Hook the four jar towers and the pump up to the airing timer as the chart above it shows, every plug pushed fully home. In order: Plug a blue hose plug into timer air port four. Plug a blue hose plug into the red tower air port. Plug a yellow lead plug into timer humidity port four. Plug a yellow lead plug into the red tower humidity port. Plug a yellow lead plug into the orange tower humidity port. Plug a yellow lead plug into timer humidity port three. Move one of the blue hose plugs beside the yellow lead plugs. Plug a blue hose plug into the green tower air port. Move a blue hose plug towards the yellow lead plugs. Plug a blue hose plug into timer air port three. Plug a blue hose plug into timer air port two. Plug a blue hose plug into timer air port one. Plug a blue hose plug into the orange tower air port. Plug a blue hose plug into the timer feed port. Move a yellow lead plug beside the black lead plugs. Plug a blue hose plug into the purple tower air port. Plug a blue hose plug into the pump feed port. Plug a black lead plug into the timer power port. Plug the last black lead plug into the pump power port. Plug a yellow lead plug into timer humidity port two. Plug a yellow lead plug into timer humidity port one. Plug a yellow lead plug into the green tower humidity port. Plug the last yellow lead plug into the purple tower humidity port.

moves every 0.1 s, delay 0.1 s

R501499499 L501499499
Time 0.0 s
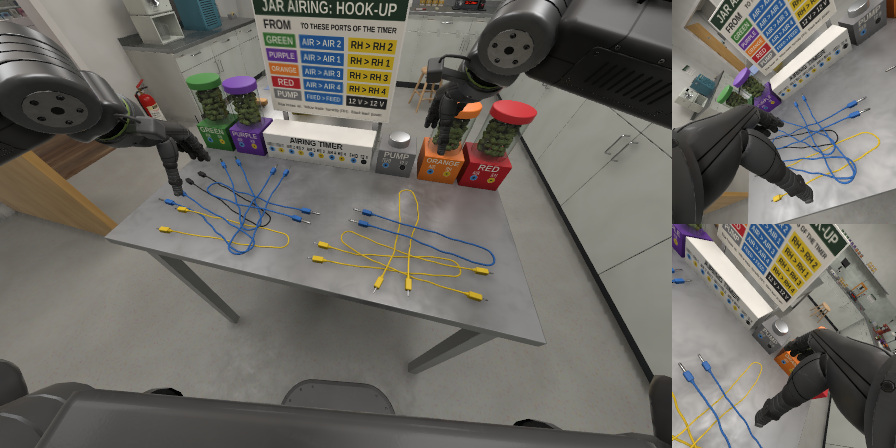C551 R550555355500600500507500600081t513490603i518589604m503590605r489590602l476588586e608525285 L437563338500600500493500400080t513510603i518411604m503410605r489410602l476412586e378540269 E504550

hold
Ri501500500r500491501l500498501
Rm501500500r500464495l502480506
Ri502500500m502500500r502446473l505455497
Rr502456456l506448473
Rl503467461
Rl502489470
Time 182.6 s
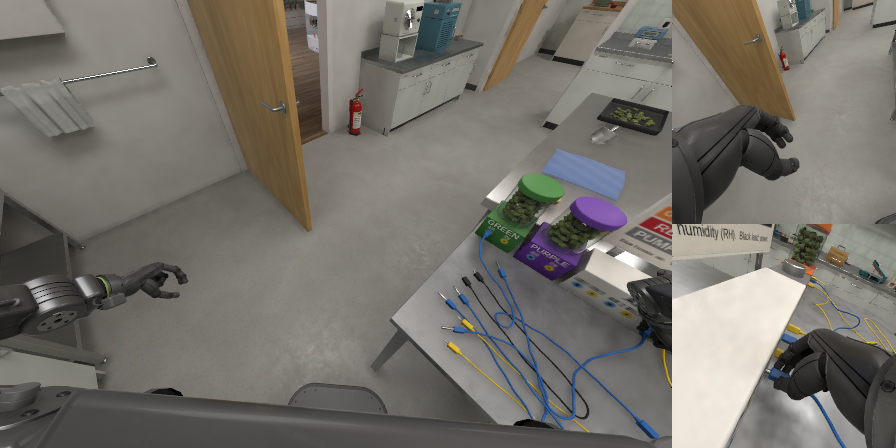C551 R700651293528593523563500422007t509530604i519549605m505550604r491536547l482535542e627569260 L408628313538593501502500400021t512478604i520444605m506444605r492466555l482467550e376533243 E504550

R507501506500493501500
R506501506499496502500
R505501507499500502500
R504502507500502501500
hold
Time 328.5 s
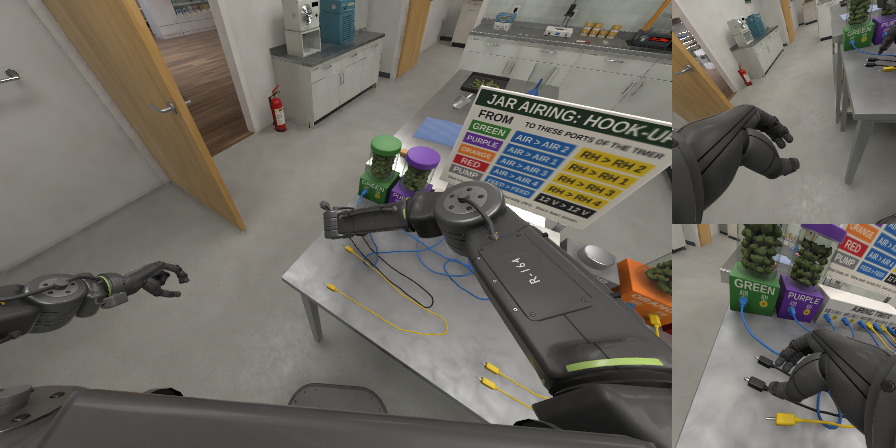C551 R516648372483593533589500546021t513523605i520556605m505556605r492534555l482533550e556567311 L408629313538593501501500400021t512478605i520444606m505444605r492466556l482467550e376534240 E504550

R495531510e484538487
R497527508t500504500i500498500m500498500e484534487
R498518505t500506500i500496500m500495500e488525489
Rt500506500i500496500e493517493
Rt500506500i500496500m500495500
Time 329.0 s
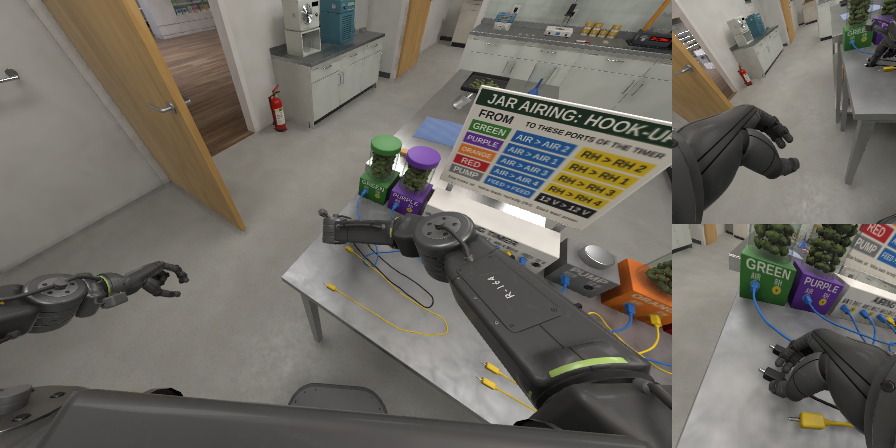C551 R514659376482593532588500548016t513525605i520554605m505554605r492534555l482533550e550580307 L408628313538593501501500400021t512478605i520444606m505444605r492466556l482467550e376534240 E504550

Rt500501499i500496500m500501500
Rt500500499i500497500m500501500
Rt501513496i499496498m499495498r500500499
Rt502524491i498492497m499491497r500500497l500500498
Rt504531485i498488494m499487494l501500498
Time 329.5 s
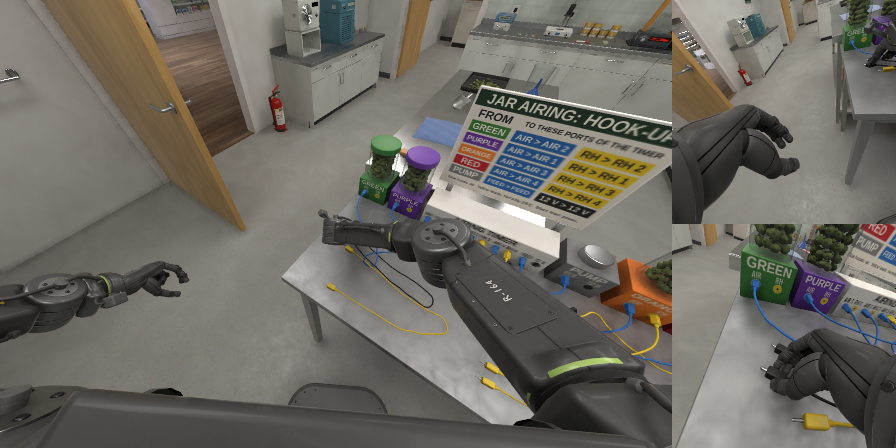C551 R514660376482593533588500548011t513527604i520551605m505551604r492534555l482533550e550582306 L408628313538593501501500400021t512478605i520444606m505444605r492466556l482467550e376534241 E504550

Rt504528486i498486494m499486494
Rt504527487r500500498l501501498
Rt503527487r500500498
R501499498r500500498l500500498
R500488497499499501500
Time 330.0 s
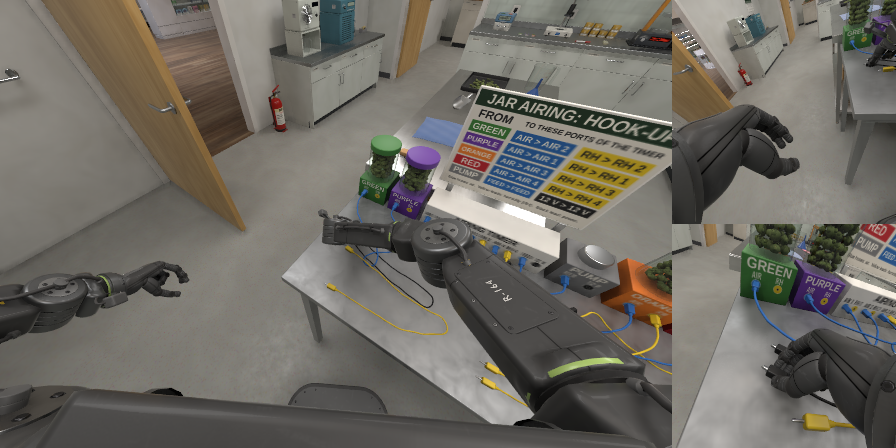C551 R514660377482593533588500548008t513530604i520551605m504551604r492534552l483534547e550582306 L408628313538593501501500400021t512478605i520444606m505444605r492466556l482467550e376534241 E504550

R498476494499496501500r500500498l500500498
R492472483498485502500t503524489i498487495m501488494r500500498
R484475467497472504500t502521491i498489496m501490495r500500498l500501498
R480482452495461506500t502523490i498488496m501489495r500501498
R481486440493456507500t503526488i498486495m500487494
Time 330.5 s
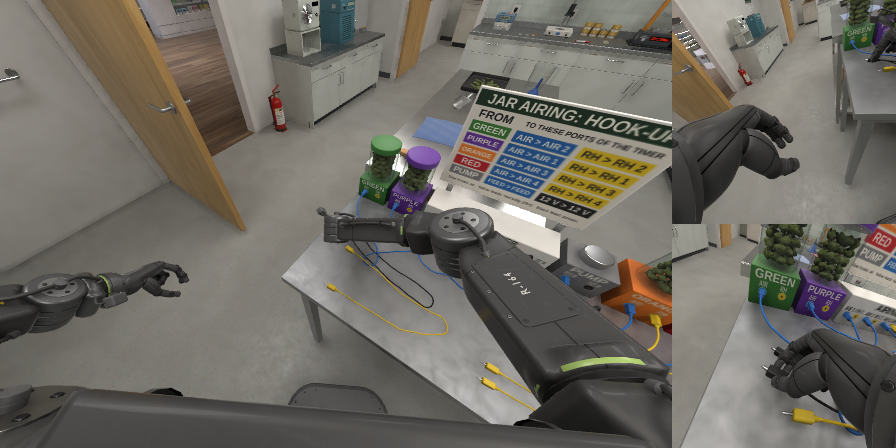C551 R512653372477593529581502559009t513530604i520551605m505551605r492534549l482534544e558577308 L408628313538593501501500400021t512478605i520444606m505444605r492466556l482467550e376534240 E504550

R489486430491454507500t503527487l500501499e559477495
R501482423489456506500i498486494m499486493r499501499e561473491
R522476425489462505500e567467485
R542471431489470504500e573461477
R561468446490481504500e575458468
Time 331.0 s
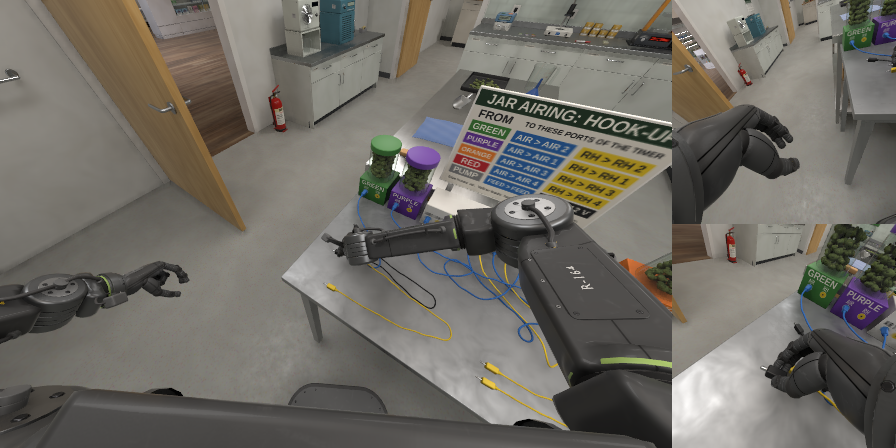C551 R508647346461592500535515592008t512530604i521550605m507551605r491535547l482535543e581568306 L408629313538593501501500400021t512478605i520444606m505444605r492466556l482467550e376534240 E504550

R574466459491490503500e575457458
R580465470492497503500e573464447
R584466476493500502500e572474435
R586468479493505502500e568486424
R588472481494509501500
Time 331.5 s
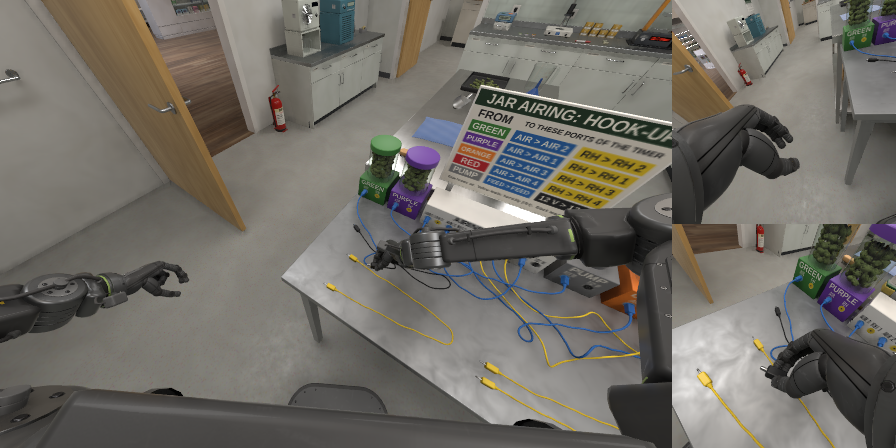C551 R535634330458590485520526595008t512530604i521550605m507551605r491535547l482535543e610553289 L408628313538593501501500400021t512478605i520444606m505444605r492466556l482467550e375534240 E504550

R591479483494518502500
R592486485495526502500t505528486i497488495r500501500
R594493487494535503500
R595497488495539503500
R595500489495542503500
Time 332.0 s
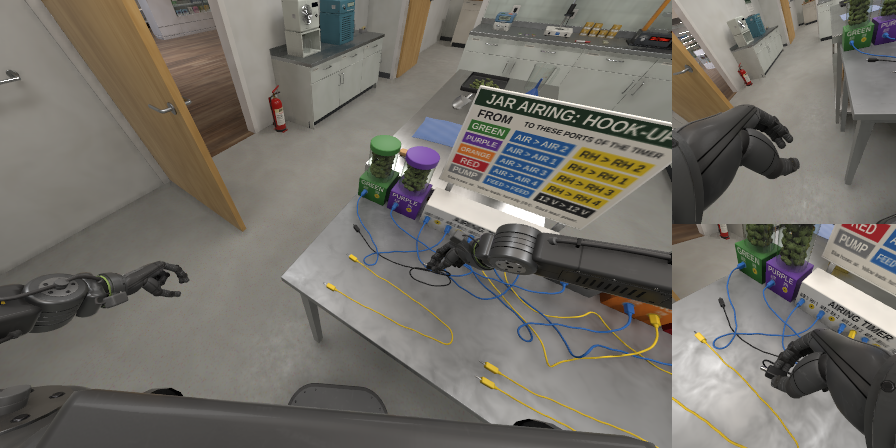C551 R569626324452587490542533585008t513530604i520550605m507551605r491536547l482535543e629552257 L408628313538593501501500400021t512478605i520444606m505444605r492466556l482467550e375535241 E504550

R595501489496544503500
R591504489496546503500
R585508489496547504500
R576513491497548504500
R568517493498549504500
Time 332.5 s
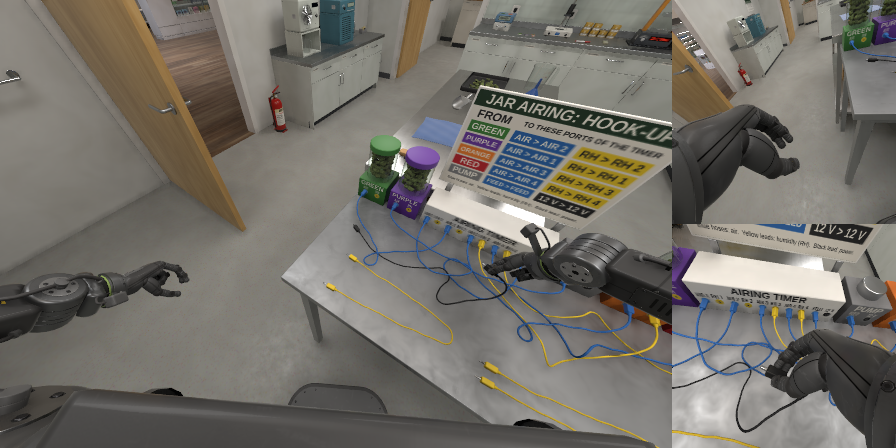C551 R602626322448585511576540551008t513530604i520551605m507551605r491536547l482535543e632555237 L408628313538593501501500400021t512478605i520444606m505444605r492466556l482467550e375535241 E504550

R561520494499550504500t504527487m497485492
R557521495500550504500
R555522496500550504500
R554525497501549504500
R550537501501543503500
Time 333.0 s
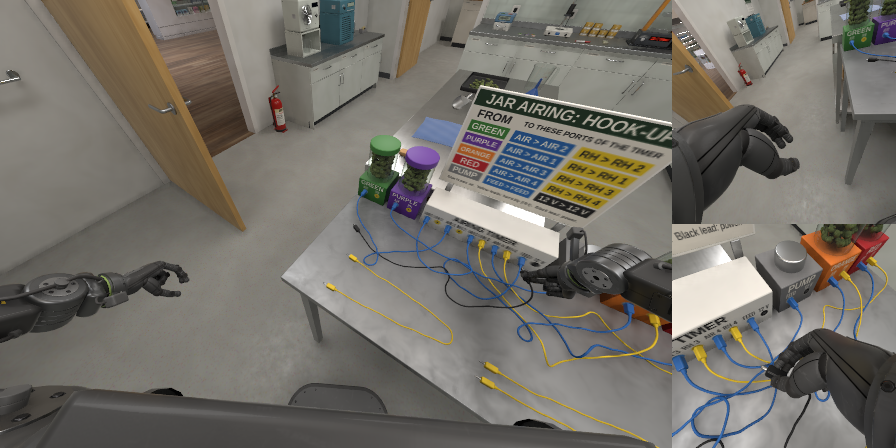C551 R630634320462582543587547488008t513530604i520551605m507551605r491536547l482535543e632555236 L408628313538593501501500400021t512478605i520444606m505444605r492466556l482467550e375535241 E504550

R545547507501535502500
R536546515501523501500
R528536521501513500500
R517522517
R509510510
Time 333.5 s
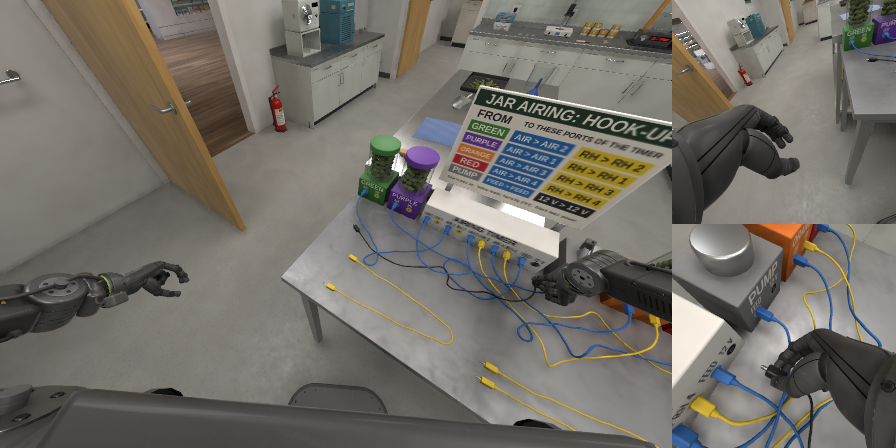C551 R647650324481580557572551453008t513530604i520551605m507551604r491536547l482535543e630558251 L407628313537593501501500400021t512478605i520444606m505444605r492466556l482467550e375535241 E504550

R504503503500501499500
Rt503524489i498489496m498487494
R500500499t502519492i499491497m498489495
hold
Rm498490495
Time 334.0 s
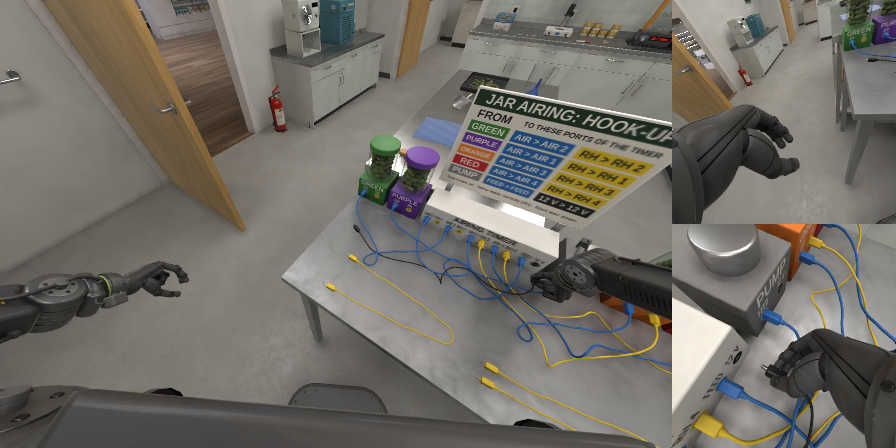C551 R650652327483580557571550451009t514530604i519551605m506550604r491536547l482535543e629560255 L407628313538593501501500400021t512478605i520444606m505444605r492466556l482467550e375535241 E504550

Rt502520492
hold
Rt501521492m500491497
hold
hold
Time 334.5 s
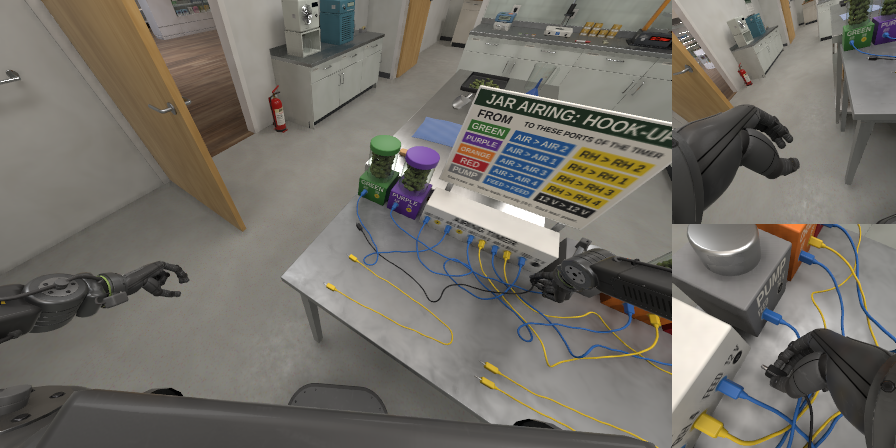C551 R649652327483580557572550451009t514529604i520551605m505550604r491536547l482535543e629560255 L408628313538593501501500400021t512478605i520444606m505444605r492466556l482467550e375535241 E504550

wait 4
R499499499
hold
hold
R501499504499497500500
R504499510499495501500
R508499515499495501500
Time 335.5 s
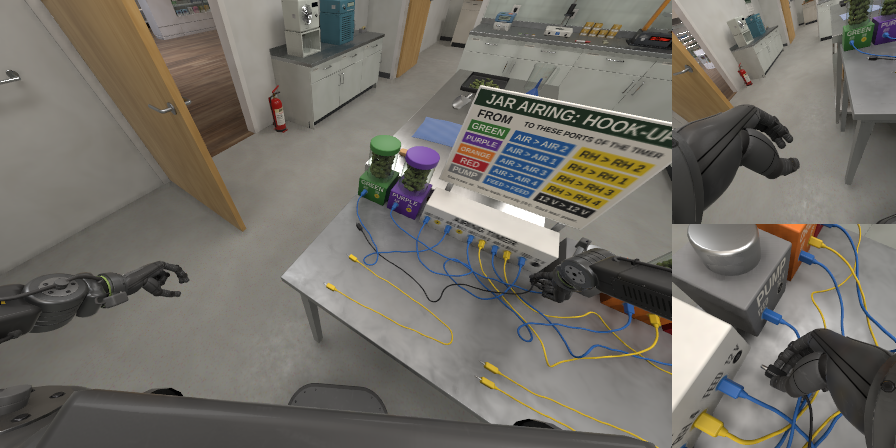C551 R649652327483580557572550451009t514530605i520551605m506551605r491536547l482535543e629560255 L407628313538593501501500400021t512478605i520444606m505444605r492466556l482467550e375535241 E504550

R510500517
R508499513
R505499508
hold
hold
